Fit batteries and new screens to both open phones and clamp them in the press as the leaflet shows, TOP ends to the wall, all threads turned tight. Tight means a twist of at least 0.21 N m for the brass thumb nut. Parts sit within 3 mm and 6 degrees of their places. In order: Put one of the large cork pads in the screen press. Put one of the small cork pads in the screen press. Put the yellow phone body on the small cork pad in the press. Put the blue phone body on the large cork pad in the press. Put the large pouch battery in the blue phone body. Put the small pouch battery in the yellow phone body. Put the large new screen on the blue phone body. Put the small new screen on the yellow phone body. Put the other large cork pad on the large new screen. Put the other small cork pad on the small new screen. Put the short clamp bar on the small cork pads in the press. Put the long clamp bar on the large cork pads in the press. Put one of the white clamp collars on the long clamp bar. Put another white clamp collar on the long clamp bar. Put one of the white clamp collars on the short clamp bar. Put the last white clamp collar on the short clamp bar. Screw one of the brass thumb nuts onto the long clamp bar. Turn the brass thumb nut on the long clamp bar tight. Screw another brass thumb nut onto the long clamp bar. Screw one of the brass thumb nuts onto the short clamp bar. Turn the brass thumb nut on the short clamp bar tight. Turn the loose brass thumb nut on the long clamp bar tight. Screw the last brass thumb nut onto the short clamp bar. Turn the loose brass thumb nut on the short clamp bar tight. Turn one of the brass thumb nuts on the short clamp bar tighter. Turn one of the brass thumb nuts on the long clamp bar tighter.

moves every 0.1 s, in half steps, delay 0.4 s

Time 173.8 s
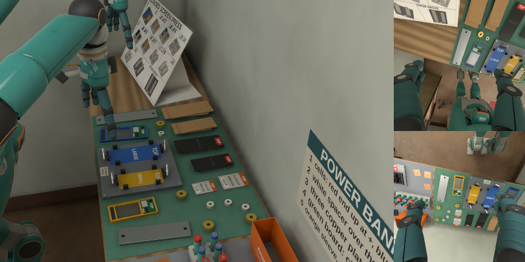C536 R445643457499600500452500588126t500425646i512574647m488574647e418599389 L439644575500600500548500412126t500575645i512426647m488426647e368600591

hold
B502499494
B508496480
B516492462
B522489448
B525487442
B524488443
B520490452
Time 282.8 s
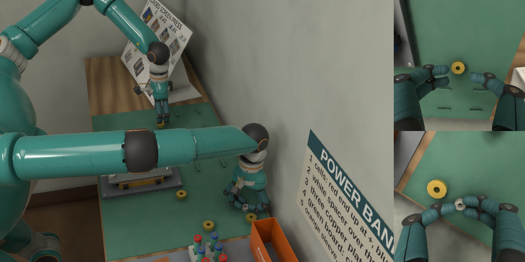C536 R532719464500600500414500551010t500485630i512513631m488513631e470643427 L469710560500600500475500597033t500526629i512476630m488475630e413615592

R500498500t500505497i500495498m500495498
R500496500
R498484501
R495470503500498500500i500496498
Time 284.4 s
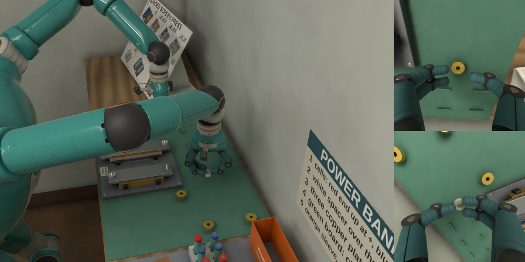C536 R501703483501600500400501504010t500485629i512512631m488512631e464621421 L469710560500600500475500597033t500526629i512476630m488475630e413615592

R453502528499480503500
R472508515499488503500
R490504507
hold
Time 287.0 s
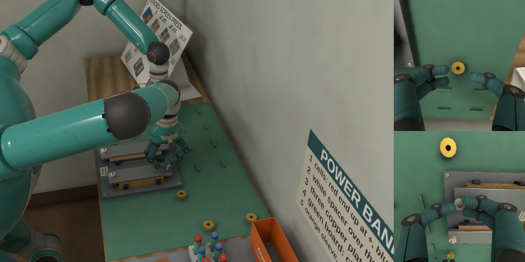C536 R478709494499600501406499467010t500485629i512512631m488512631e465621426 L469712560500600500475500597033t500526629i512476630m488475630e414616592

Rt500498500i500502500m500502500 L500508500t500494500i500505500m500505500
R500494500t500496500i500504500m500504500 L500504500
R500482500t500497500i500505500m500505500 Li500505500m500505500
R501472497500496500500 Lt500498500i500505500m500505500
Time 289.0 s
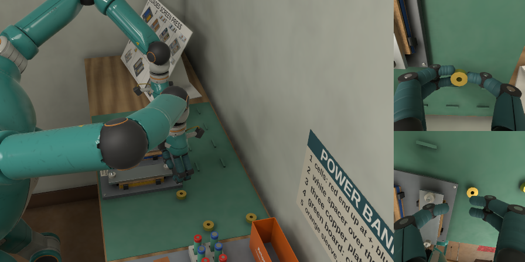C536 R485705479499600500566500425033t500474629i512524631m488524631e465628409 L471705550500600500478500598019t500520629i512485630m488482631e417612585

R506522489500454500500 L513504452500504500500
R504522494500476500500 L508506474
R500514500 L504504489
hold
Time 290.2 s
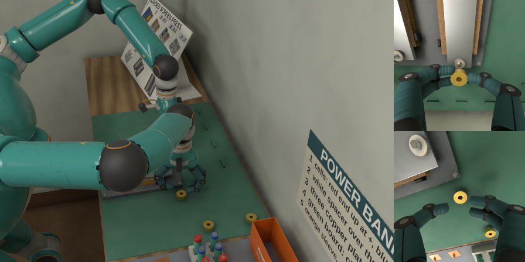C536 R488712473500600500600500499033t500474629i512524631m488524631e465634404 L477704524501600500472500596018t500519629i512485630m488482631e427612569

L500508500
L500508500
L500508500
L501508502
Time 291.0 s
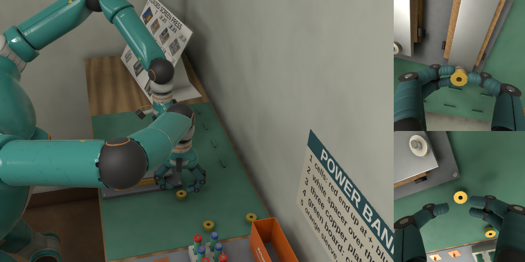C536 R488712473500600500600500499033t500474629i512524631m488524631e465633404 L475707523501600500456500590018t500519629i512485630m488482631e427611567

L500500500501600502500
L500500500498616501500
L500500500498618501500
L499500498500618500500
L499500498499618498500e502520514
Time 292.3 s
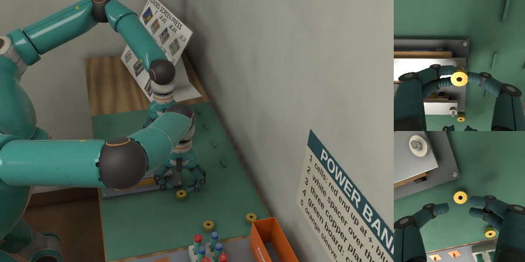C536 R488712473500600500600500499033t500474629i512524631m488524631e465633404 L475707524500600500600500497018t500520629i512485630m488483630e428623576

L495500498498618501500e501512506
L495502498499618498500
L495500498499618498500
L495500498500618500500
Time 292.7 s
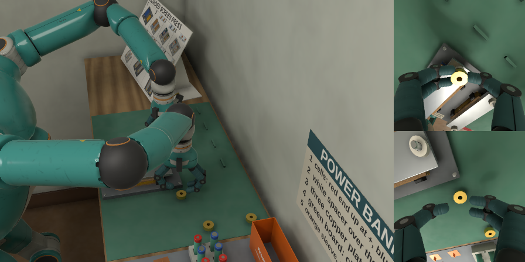C536 R488712473500600500600500499033t500474629i512524631m488524631e465632404 L475707524500600500560500420018t500520629i512486630m488483630e429628578

L496502500500618500500e503510501
L496502500500618500500
L496500500500618500500
R500498500 L496500502500618500500
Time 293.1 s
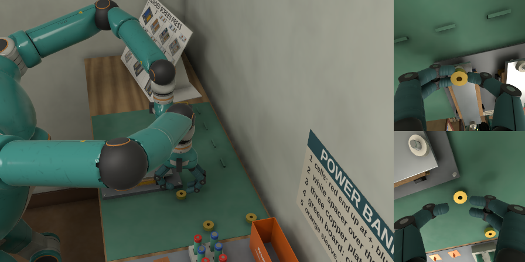C536 R488712473500600500600500499033t500474629i512524631m488524631e465633404 L475707523500600500475500403018t500520629i512485630m488483630e429631580

L496502502500620500500e501508502
L496502502500614500500t500496498i500502499m500504498
L496502502500588500500t500499500i500501500m500501500
L498502501498552501500t500501500i500499500m500499500
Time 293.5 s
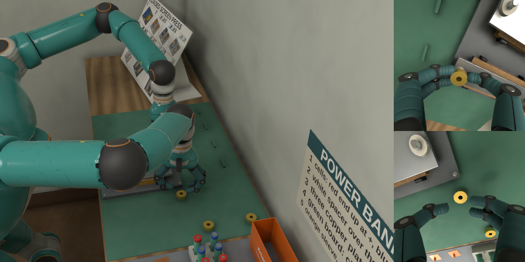C536 R488712473500600500600500499033t500474629i512524631m488524631e465633404 L475707523500600500409500459018t500519629i512485630m488483631e429634580

L498500501498510501500t500503500i500498500m500498500
L498500501500468500500t500504500i500497500m500497500
L500502500500426500500i500497500e500488496
L500500500500396500500t500501500
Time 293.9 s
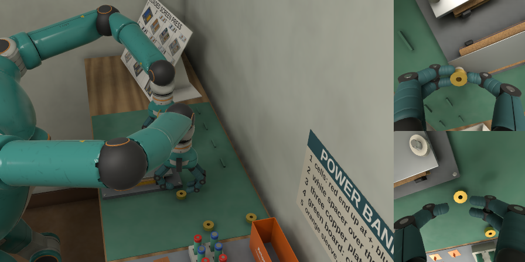C536 R488712473500600500600500499033t500474629i512524631m488524631e465633404 L475707523500600500405500531019t500519629i512484630m488482631e429636581

L500500500501386502500
L500500500501382502500
L500500500500382500500e498484496
L500500500500382500500
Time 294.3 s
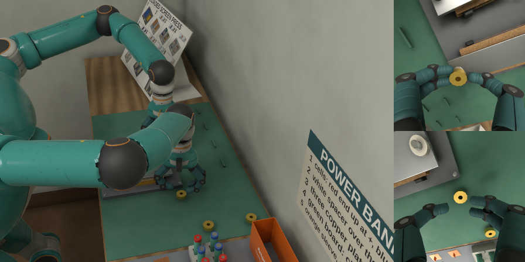C536 R488712473500600500600500499033t500474629i512524631m488524631e465632404 L475707523500600500400500496026t500523629i512481631m488479631e429634581

L500500500501384502500
L500498500500384500500i500498500e499482494
L500500500502382499500
L500500500501382502500
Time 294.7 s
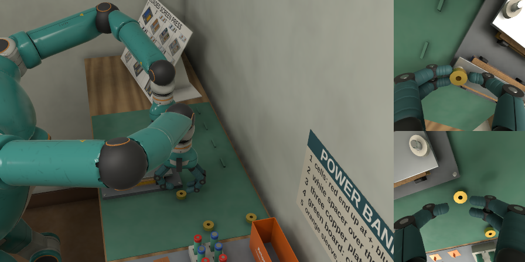C536 R488712473500600500600500499033t500474629i512524631m488524631e465633404 L475707524500600500441500419026t500523629i512480631m488479631e429631580

L500498500501382502500
L500500500500380500500e498482492
L500500500500382500500
L500500500501384502500
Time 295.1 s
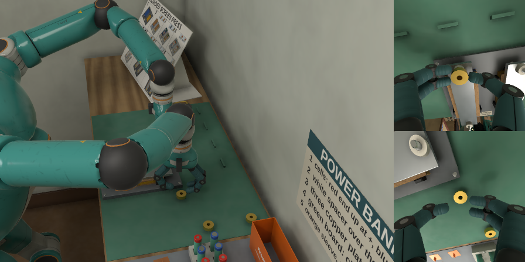C536 R488712473500600500600500499033t500474629i512524631m488524631e465633404 L475707523500600500525500403027t500523629i512479631m488479631e429628578

L500502500501382502500e498480490
L500500500502382499500
L500500500500382500500
L500500500501380502500
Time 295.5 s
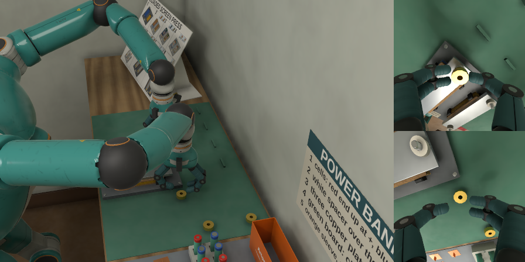C536 R488712473500600500600500499033t500474629i512524631m488524631e465633404 L475707523500600500591500460028t500523629i512478631m488479631e429625577

L500500500501382502500t500499500e498474481
L500500500500384500500
L500498500500382500500
L500498500500382500500i500504500m500505500
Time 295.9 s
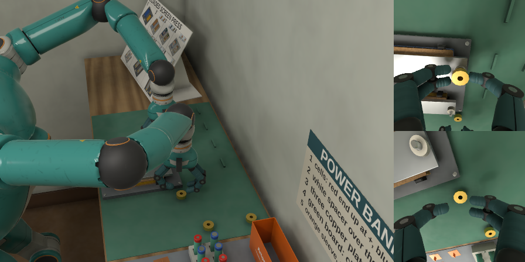C536 R488712473500600500600500499033t500474629i512524631m488524631e465632404 L475707524500600500588500547028t500523629i512478631m488479631e428620574

L500500500500382500500i500505500
L500500500500390500500i500505500m500505500
L500500500501432502500i500505500m500505500
Li500505500m500501499
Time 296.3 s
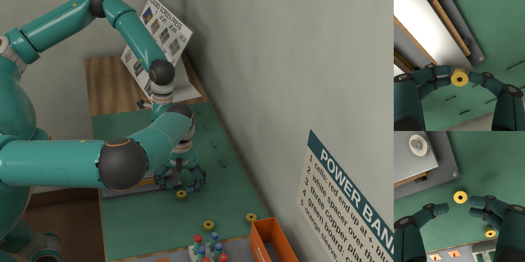C536 R488712473500600500600500499033t500474629i512524631m488524631e465633404 L475707523500600500518500598027t500523629i512479631m488479631e428615570

L501500502500496500500i500505500m500500499
L499500503i500502500
Lt500497499i500501499m500503499
L499500503500510500500t500495498i500503498m500505498
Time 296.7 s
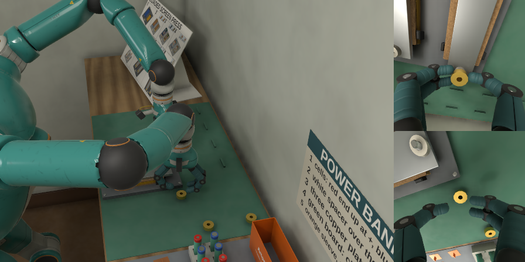C536 R488712473500600500600500499033t500474629i512524631m488524631e465633404 L475707523500600500456500590022t500522629i512484631m488483632e427612568

L501500502500552500500t500494498m500507498
L501500502500594500500i500504497
L500500500499614498500i500505498e503520516
L500500500499618498500t500497499i500504498m500505498
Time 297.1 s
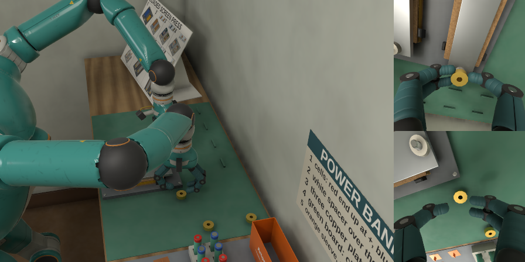C536 R488712473500600500600500499033t500474629i512524631m488524631e465633404 L475707523500600500456500590020t500521629i512486631m488482631e427612568

L500500500500618500500t500496499
L500500500500618500500t500495498m500506497
L500500500500618500500i500504498
L499500498500616500500e502518510
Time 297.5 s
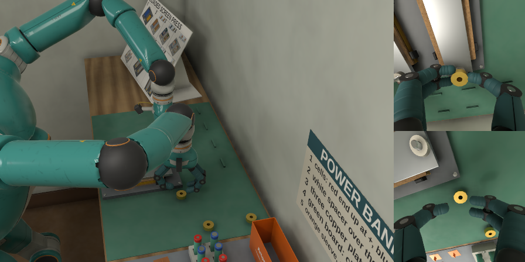C536 R488712473500600500600500499033t500474629i512524631m488524631e465633404 L475707523500600500525500597018t500520629i512486630m488484631e428617572

L499502498500618500500
L499500498498618501500m500505498
L498500496498618501500e503518507
L498500496500620500500
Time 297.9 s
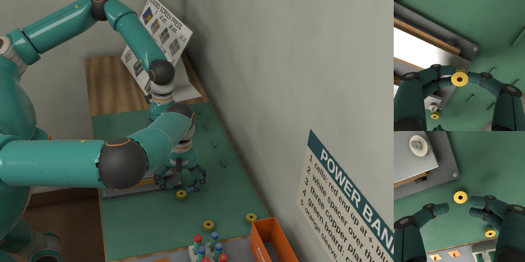C536 R488712473500600500600500499033t500474629i512524631m488524631e465633404 L475707524500600500591500541018t500520629i512486630m488484631e428622575

L498502496499618498500
L497502497499618498500e503514505
L497500497500618500500
L497500497500618500500
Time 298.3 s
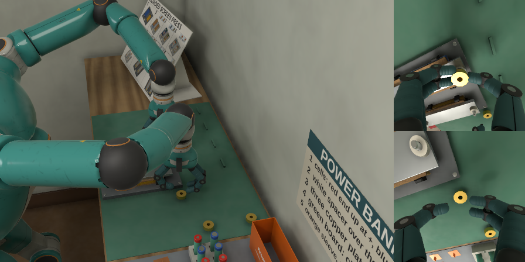C536 R488712473500600500600500499033t500474629i512524631m488524631e465632404 L475707524500600500589500454018t500521629i512486630m488484631e429626577

L495502498500618500500
L495500498500618500500e503510501
L495500498500620500500
L495502498500618500500
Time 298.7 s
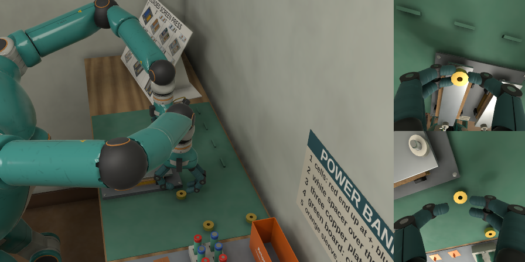C536 R488712473500600500600500499033t500474629i512524631m488524631e465633404 L475707524500600500520500402018t500520629i512486630m488484631e429630579

L496502500500618500500e500510504
L494502501500618500500
L494500501500620500500
L496502502500614500500t500496498i500503499m500505498
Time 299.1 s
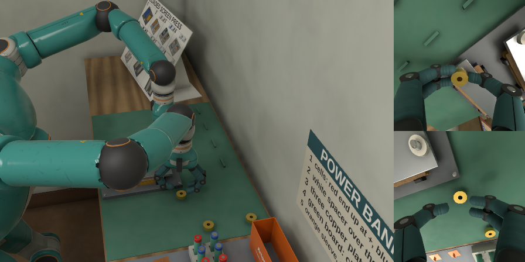C536 R488712473500600500600500499033t500474629i512524631m488524631e465633404 L475707523500600500435500424018t500520629i512486630m488484631e429633580

L496502502500586500500t500499499i500501499m500502499e499504503
L496500502500552500500t500501500i500499500m500499500
L496502502501508502500t500503500i500498500m500498500
L498502501501468502500t500504500i500497500m500497500
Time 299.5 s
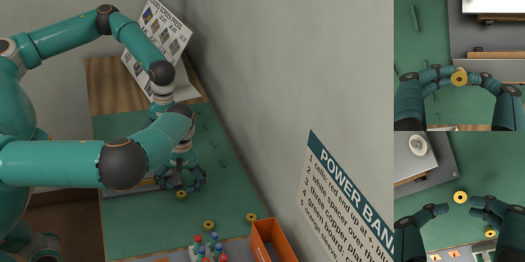C536 R488712473500600500600500499033t500474629i512524631m488524631e465633404 L475707523500600500400500503018t500520629i512486631m488483631e429636581

L498500501500428500500t500504500i500497500m500497500
L500500500500396500500t500501500
L500500500500384500500e500488496
L500500500500382500500
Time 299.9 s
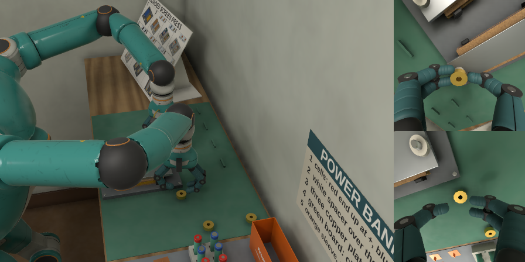C536 R488712473500600500600500499033t500474629i512524631m488524631e465633404 L475707523500600500404500528023t500522629i512483631m488481632e429635581

L500500500500382500500e498484496
L500500500500382500500
L498500501501382502500
L500498500500382500500e499484494
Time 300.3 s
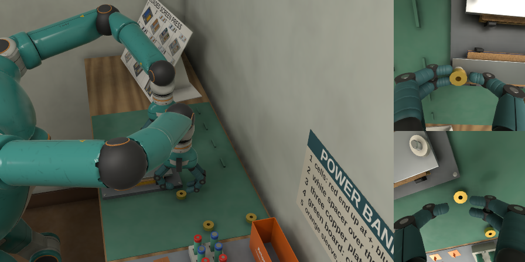C536 R488712473500600500600500499033t500474629i512524631m488524631e465633404 L475707523500600500412500453027t500524629i512481631m488478632e429633580

L500500500500382500500i500498499m500500499
L499500498500382500500
L500502500501384502500i500498500e501486493
L500500500501384502500t500499500
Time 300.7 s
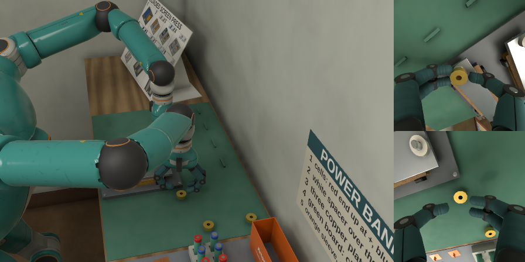C536 R488712473500600500600500499033t500474629i512524631m488524631e465633404 L475707524500600500481500402027t500524629i512481631m488478632e429630579

L500500500500382500500e497480493
L500498500500382500500
L500500500501380502500
L501502502501382502500t500499500e500482487
